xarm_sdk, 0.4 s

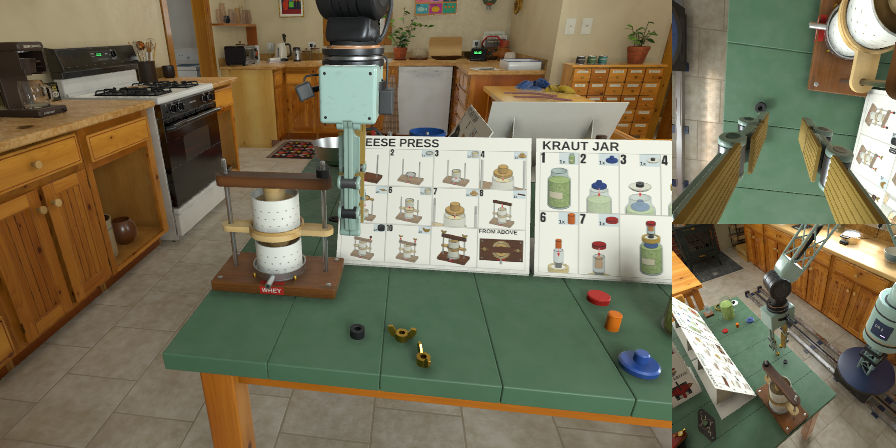R 804 -197 208, 1 1 -100, 100 -1 1, 44. Base. Camera 132 -280 491, 90 15 -40, 15 -99 -2
arm.set_servo_cartesian([803.6, -197.2, 207.5, 179.6, -0.4, 89.2])
arm.set_gripper_position(210)
base.move(0.0, 0.0, 0.0)

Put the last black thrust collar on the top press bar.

arm.set_servo_cartesian([768.7, -206.2, 117.5, 180.2, -0.1, 89.8])
base.move(0.0, 0.2, 0.0)
